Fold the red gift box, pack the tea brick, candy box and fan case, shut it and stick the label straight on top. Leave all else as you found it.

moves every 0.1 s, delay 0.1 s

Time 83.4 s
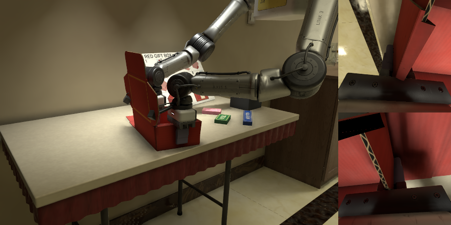C515 R488580508506600503459500591003e536509566 L511579456500600500460500592010e588522431

L501503501
L501503501
hold
L501504501
hold
R502501500500501499500 L500504500500501500500
R505500499500506499500 L493503495500506500500
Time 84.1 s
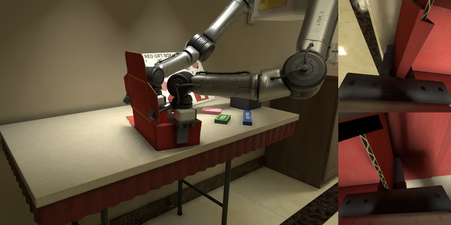C515 R488580509506600503459500591003e536509566 L511579456500600500460500591010e588522430

R508499496500512499500 L486501489500512500500
R510499493500514499500 L481501485500514500500
R510499492500514499500 L480502485500515500500
R510499492500514500500 L480502487500515500500
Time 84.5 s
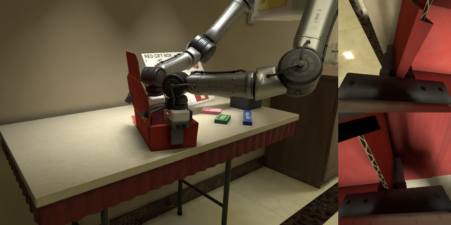C515 R491580507506600502475500597003e539511566 L505578451500600501475500597010e581519428

R510500492499514500500 L480502488499515500500
R510500491499514499500e505503498 L480502489499515500500
R510499490500514500500 L480502490500514500500
R510500489500514500500 L480503491500514500500
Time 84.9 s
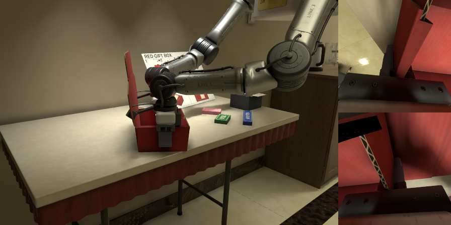C515 R495580504507600501494500600003e541513566 L498578447500600500495500600009e575515428

R509502489499513500500 L482505492500514500500
R506502493499508500500 L489505495500509500500
hold
hold
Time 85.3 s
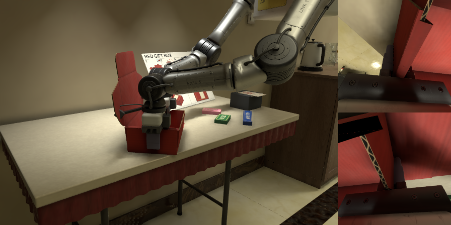C515 R498580500506600499512500599003e543514563 L490579443500600500513500599010e568512429

R501501500500500499500
hold
hold
R501501500500500499517 L501504500500500500490
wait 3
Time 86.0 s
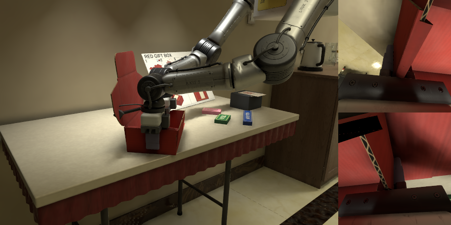C515 R498580500506600499513500599007e543514563 L490579443500600500513500599009e568512429

hold
hold
R500498501
R500482501
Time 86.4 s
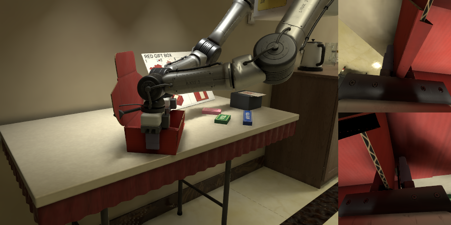C515 R498580500507600499513500599020e543514563 L490579443500600500513500599009e568512429

R500463500
R500452501
R500455501
R500472501500500500500
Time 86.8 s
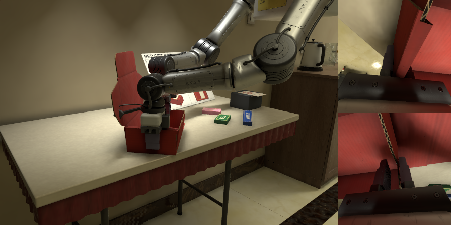C515 R498565500507600499513500599020e541514568 L490579443500600500513500599009e568512429

R500490500
hold
R500500500
R500500502499500500480
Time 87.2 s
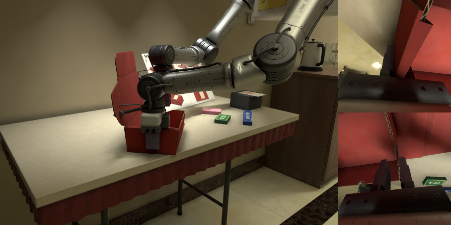C515 R498560500507600499513500599020e541514568 L490579443500600500513500599009e568512429

R502499512493500502500e505507524
R504498523486501504500
R505497531482501505500
R506496530481501505500
